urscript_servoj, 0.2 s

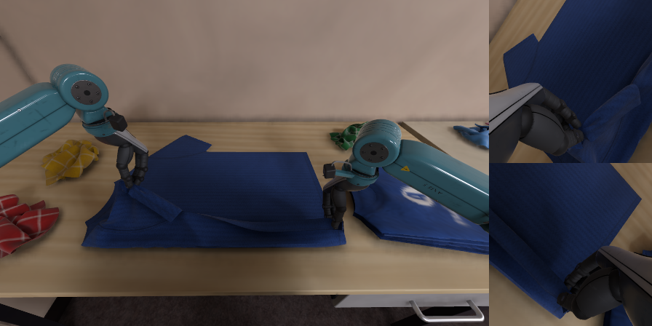R joints 77 47 -59 110 -107 104 -125, 467 -223 833, -56 0 -83, 83 0 -56, 0, tips 17 41 123, 21 58 125, 5 55 124. L joints 94 47 -64 92 81 -104 26, 530 279 911, -51 14 -85, -82 22 53, 0, tips 17 -42 123, 22 -58 125, 4 -55 124. Torso joints 179. Base. Head 0 40. Camera 211 0 1240, 77 0 -64, 0 -100 0
servoj([1.3483, 0.8257, -1.0286, 1.9181, -1.8599, 1.8087, -2.1832]) # right
rq_move(254) # right
set_thumb([0.017, 0.041, 0.123]) # right
set_index([0.021, 0.058, 0.125]) # right
set_middle([0.005, 0.055, 0.124]) # right
servoj([1.6461, 0.8282, -1.1225, 1.6049, 1.4130, -1.8126, 0.4577]) # left
rq_move(255) # left
set_thumb([0.017, -0.042, 0.123]) # left
set_index([0.022, -0.058, 0.125]) # left
set_middle([0.004, -0.055, 0.124]) # left
set_torso([0.179])
set_base([0.000, 0.000, 0.0000])
set_head([-0.0013, 0.6983])

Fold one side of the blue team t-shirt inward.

servoj([1.3963, 0.8117, -1.0893, 1.8497, -1.8190, 1.7932, -2.2067]) # right
rq_move(255) # right
set_thumb([0.018, 0.063, 0.112]) # right
set_index([0.020, 0.041, 0.118]) # right
set_middle([0.005, 0.048, 0.121]) # right
servoj([1.6533, 0.7602, -1.1608, 1.4713, 1.3977, -1.8028, 0.3426]) # left
set_thumb([0.018, -0.064, 0.113]) # left
set_index([0.020, -0.041, 0.118]) # left
set_middle([0.005, -0.049, 0.121]) # left
